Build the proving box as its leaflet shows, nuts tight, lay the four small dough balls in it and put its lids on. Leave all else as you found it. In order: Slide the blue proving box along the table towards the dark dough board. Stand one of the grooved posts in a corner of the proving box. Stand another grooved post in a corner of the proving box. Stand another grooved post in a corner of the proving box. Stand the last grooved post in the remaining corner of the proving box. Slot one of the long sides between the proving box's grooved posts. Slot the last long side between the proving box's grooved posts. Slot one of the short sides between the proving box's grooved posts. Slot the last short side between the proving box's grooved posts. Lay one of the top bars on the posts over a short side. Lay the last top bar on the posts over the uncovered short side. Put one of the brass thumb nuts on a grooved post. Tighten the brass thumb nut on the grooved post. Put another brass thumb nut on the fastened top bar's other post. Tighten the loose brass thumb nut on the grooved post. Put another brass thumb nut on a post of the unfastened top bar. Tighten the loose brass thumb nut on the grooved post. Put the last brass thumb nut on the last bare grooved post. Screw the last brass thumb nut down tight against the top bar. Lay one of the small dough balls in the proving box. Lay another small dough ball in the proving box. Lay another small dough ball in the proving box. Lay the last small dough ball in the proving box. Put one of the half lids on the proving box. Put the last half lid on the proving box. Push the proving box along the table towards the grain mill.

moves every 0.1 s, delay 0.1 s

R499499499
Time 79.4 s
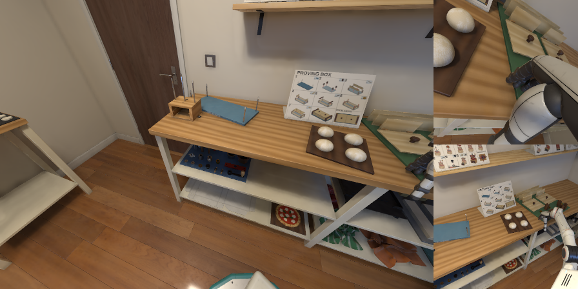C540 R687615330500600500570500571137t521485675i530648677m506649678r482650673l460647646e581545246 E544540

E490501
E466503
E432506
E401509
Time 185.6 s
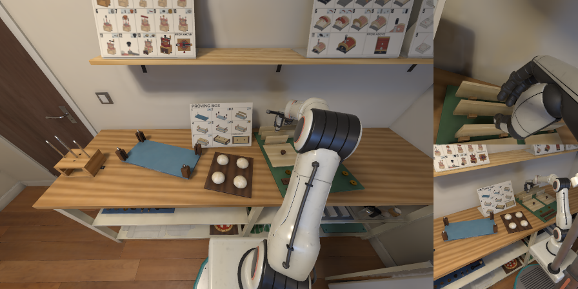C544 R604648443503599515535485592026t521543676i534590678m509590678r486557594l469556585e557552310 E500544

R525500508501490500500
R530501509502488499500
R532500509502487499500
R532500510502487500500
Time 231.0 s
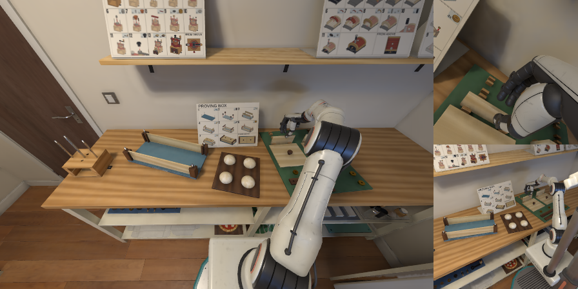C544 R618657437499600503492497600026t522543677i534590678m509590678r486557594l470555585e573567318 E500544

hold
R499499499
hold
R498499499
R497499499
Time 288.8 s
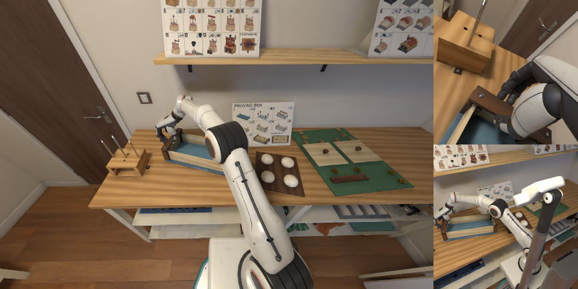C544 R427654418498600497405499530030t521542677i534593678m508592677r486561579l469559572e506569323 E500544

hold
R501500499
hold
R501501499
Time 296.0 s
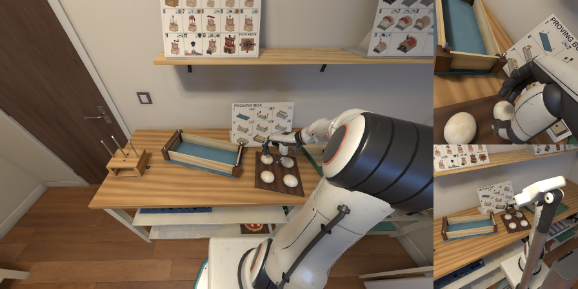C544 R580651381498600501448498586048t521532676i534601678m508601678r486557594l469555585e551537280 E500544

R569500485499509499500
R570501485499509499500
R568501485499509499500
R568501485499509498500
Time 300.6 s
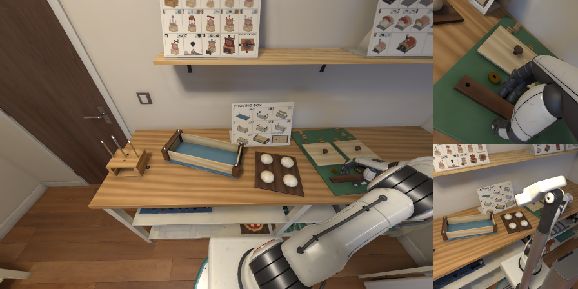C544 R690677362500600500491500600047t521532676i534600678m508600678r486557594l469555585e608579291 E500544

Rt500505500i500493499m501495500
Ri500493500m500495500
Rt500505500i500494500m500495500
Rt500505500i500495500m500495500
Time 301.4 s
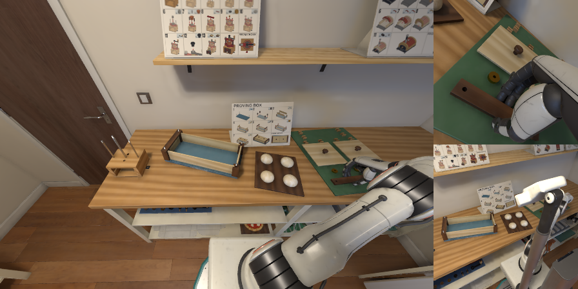C544 R690677362500600500491500600033t521535677i534589678m509590678r486557594l469555585e608579291 E500544

Rt503536489i498484495m499486494r500500496
R498499500t503535489i498483495m499485494r500500496l501501496
R498493500r500500496
R499487500i497483494r500501496l501501497
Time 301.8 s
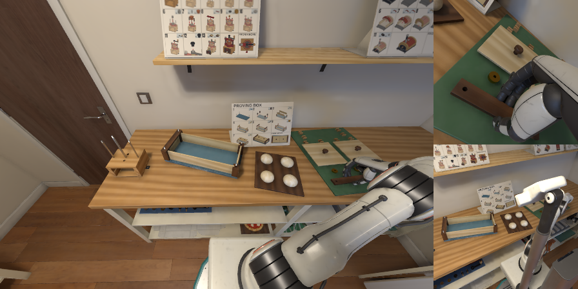C544 R690677362500600500491500600030t521538677i534588678m509589678r486557588l470557579e608579291 E500544

R499483500r500501496l500501497
R499486499
Rr499501496l500501497
hold
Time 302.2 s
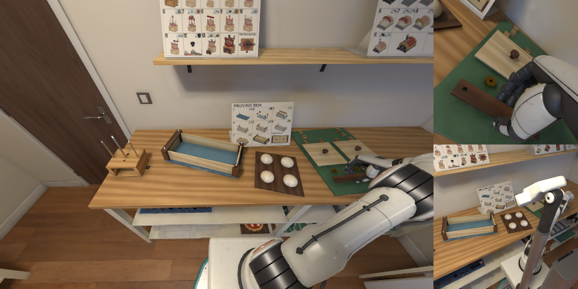C544 R690672362500600501491499600030t521537677i534588678m508589678r486558584l470558576e607577290 E500544

Rr499501497l500501497
hold
R497492500r500502498
R495481501
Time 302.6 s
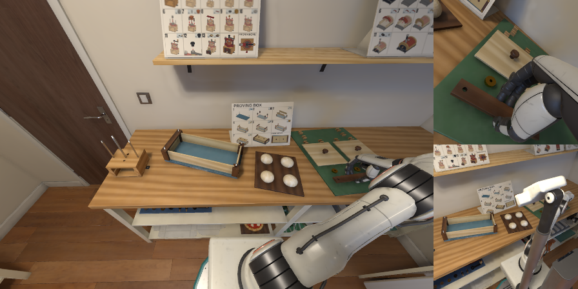C544 R690672362500600500491499600030t521537677i534588678m508589677r486559580l469560573e607577290 E500544

R481475503500496500500
R458480507499491500500
R441487511499488500500
R434489512499487501500
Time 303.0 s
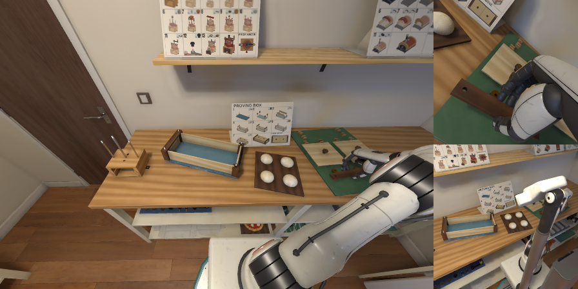C544 R678664364500600500483500598030t521537677i534588678m508589677r486560580l469560572e601569290 E500544

R431488511499486501500
R431488512499486501500
R431488512499486502500
R431489512499486502500
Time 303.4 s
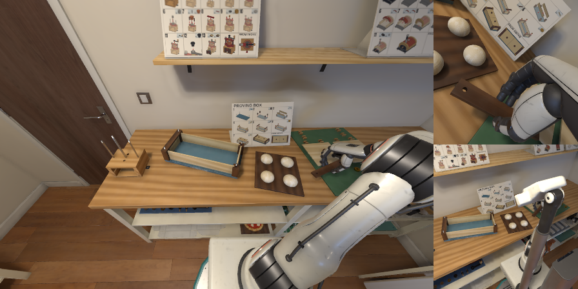C544 R650659370501600500463501593030t521537677i534588678m508589677r486560580l469560572e587555290 E500544

R432489512499486502500
R432488512499485502500
R431488512500485502500
R432489512500486502500
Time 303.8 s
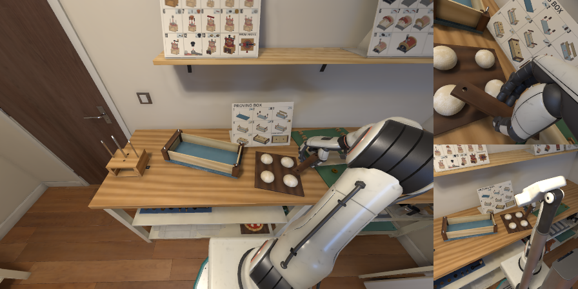C544 R621654376501600499444502583030t521537677i534588678m508589677r486560580l469560572e574547290 E500544

R430489512499486502500
R431488512499486502500
R431488512499486502500
R433489511500486501500
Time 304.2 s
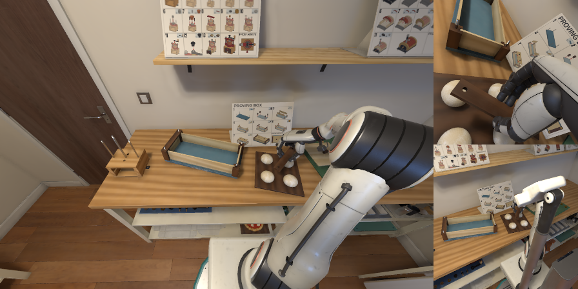C544 R592650382501600498428502570030t521537677i534588678m508589677r486560580l469560572e562542290 E500544

R432489512500486501500
R431488512500486502500
R432488512499486502500
R432488512500486502500
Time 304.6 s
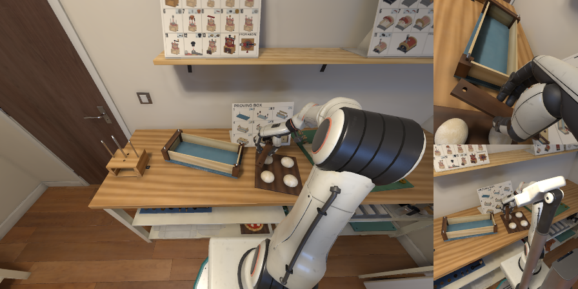C544 R563645388501600497416503553030t521537677i534588678m508589677r486560580l469560572e553540290 E500544

R434490511500487502500
R439494510500488502500
R454502508500491502500
R474512504500495501500
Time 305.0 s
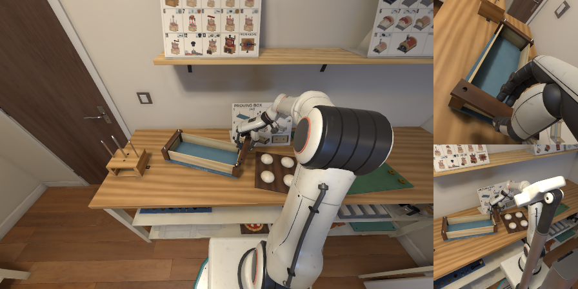C544 R537642393501600497407503537030t521537677i534588678m508589677r486560580l469560572e546540293 E500544

R491514501501498501500
hold
hold
hold
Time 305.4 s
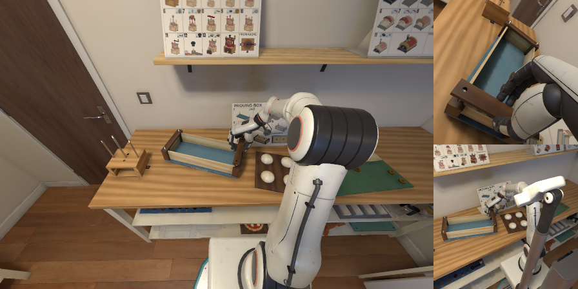C544 R532647394501600497406502534030t521537677i534588678m508589677r486560580l469560572e545542296 E500544

R500500499500500501500
hold
R502502500500500501500
R503504500501500502500
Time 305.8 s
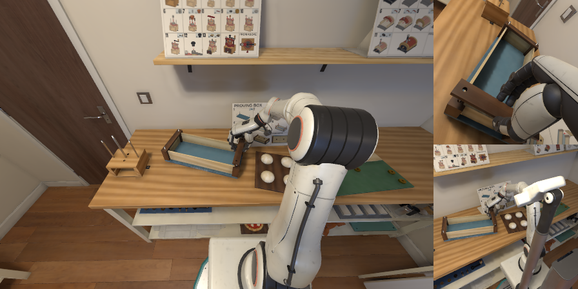C544 R532647394500600497406501534030t521537677i534588678m508589677r486560580l469560572e545542296 E500544

R503506500
R501505499
R500505499
R500504498501499500500
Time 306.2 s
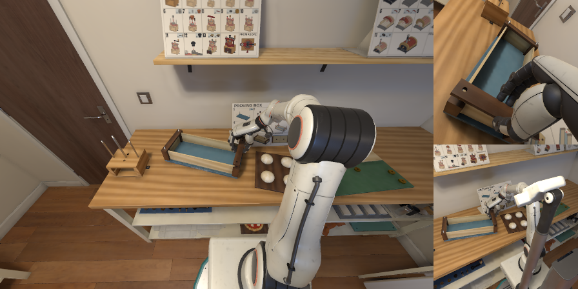C544 R533650394499600498406499534030t521537677i534588678m508589677r486560580l469560572e546542298 E500544

R501502498502498499500
R502501498
R500500498502500500500
R499500499501501500500
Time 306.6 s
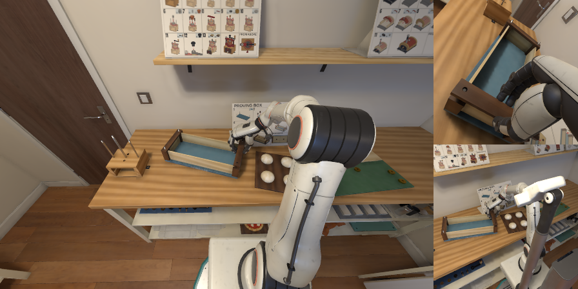C544 R533651394499600499405500532030t521537677i534588678m508589678r486560580l469560572e546543298 E500544

R498500499501502500500
R498500499501502500500
R499501499
R500502499500499500500
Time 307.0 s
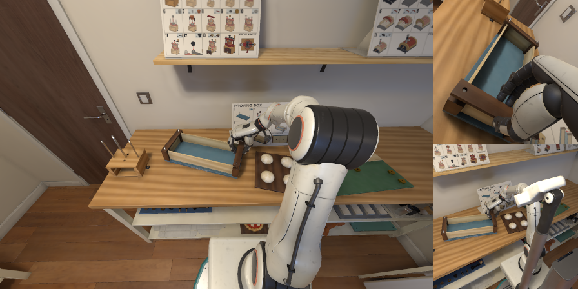C544 R533652394500600501406499534030t520537677i534587678m508589678r486560580l469560572e545542297 E500544

R500502499t505535489r500501499
R500500499
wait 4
R501499498
hold
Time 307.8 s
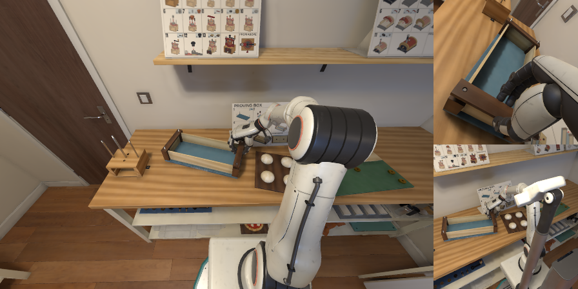C544 R533652394500600500406500533030t521537677i534587678m508589678r486561579l469560572e546542297 E500544

hold
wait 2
R500500500501499500500
R500502500501500500500
R500503500
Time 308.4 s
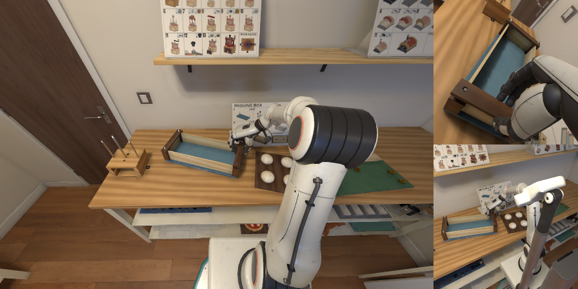C544 R533653394500600501406499533030t521537677i534588678m508589678r486561579l469560572e546542297 E500544

R500502498
hold
hold
R501502498500499500500
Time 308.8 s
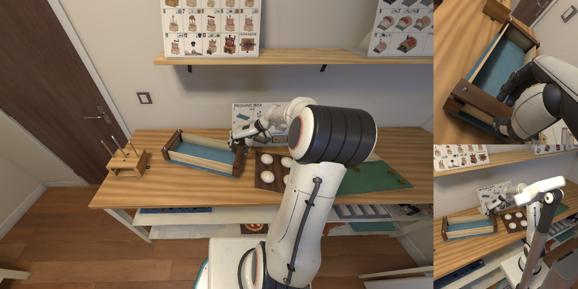C544 R533653394500600501406499533030t521537677i534587678m508589678r486561579l469560572e546542297 E500544

hold
R501502499
R501503499
R500503498
hold
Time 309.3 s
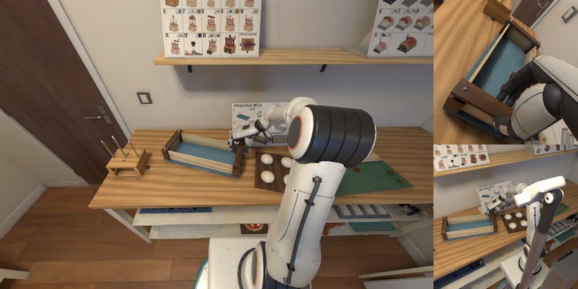C544 R533653394500600501405499533030t521537677i534588678m508589678r486561579l469560572e546542298 E500544

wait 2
R500502498500501500500
hold
R500502499500501500500
R500502498
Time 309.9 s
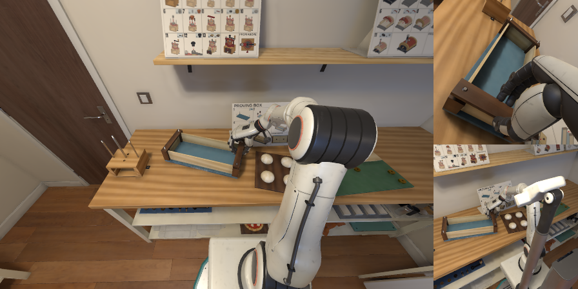C544 R533653394500600501406499534030t521537677i534588678m508589678r486561579l469560572e546542297 E500544

R499502497
R500503496501499500500
hold
R501503498500499500500
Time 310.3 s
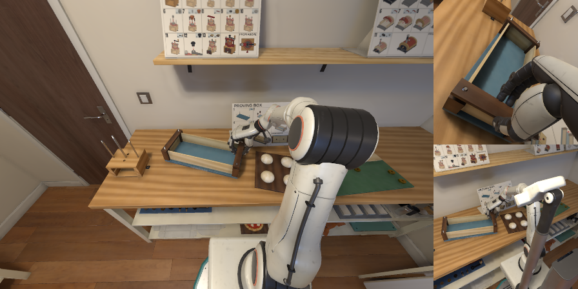C544 R533654394500600502406499533030t521537677i534588678m508589678r486561579l469560572e546542297 E500544

R501501500
R501500500
R500501499500501500500
hold
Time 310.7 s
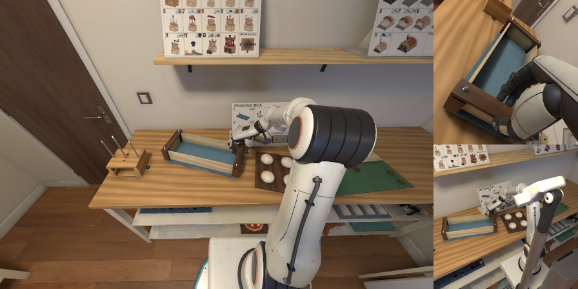C544 R533655394500600502406499533030t521537677i534588678m508589678r486561579l469560572e546542298 E500544

hold
hold
R500501499
R499504498501500500500
hold
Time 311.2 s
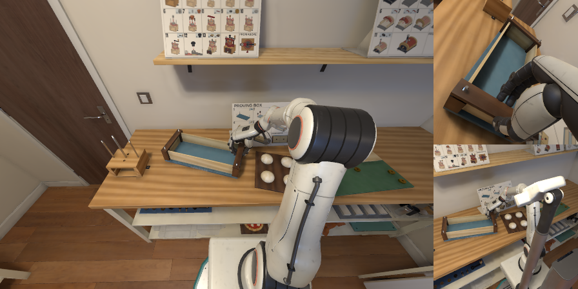C544 R533655394500600502406499533030t521537677i534588678m508589678r486561579l469560572e546542298 E500544

R500500499
hold
R500500499
Rt504527492i498487496m500489495
Rt501509498i499496499m500496499
Rt500499500i500501500m500501500
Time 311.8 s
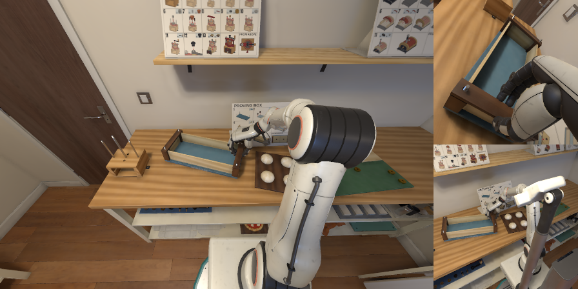C544 R533656394500600502406499533030t521537677i534588678m509589678r486561579l469560572e546542298 E500544

Rt500499500i500501500
Rt500499500i500502500m500502500
Rt500499500i500502500m500502500
Rt500496500i500507500m500507500r500499502l500499502
Rt501494500i500510500m500509500
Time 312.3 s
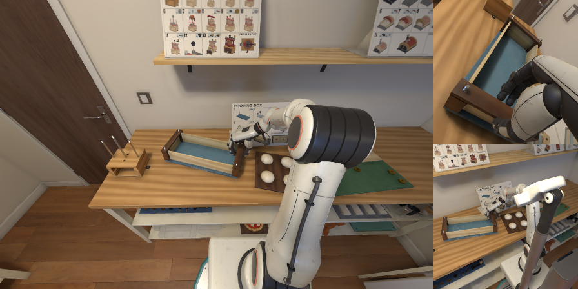C544 R533656394500600502406499533036t521534677i534591678m509592678r486561579l469559572e546542298 E500544

Rt501497500i500508500m500507500r500497509l501497507
Rt501501500r500498506l501498504
R501497499t500503500l501498507
R501487499r500500503l501499506
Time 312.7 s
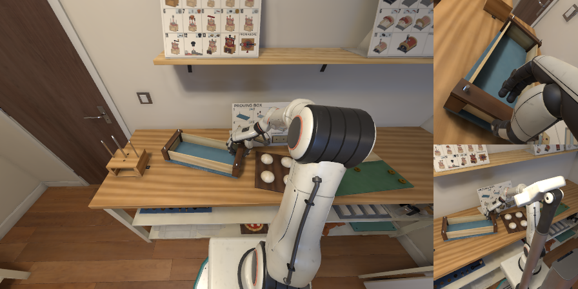C544 R533656394500600502406499533048t521531677i534600678m509600678r486558587l469557578e546542298 E500544

R506478499500502500500t500503500i500499500m500499500r500499507
R525481497500509500500t500502500r500500503
R547492495500515500500t500501500r500500503l500500501
R561499495500519500500
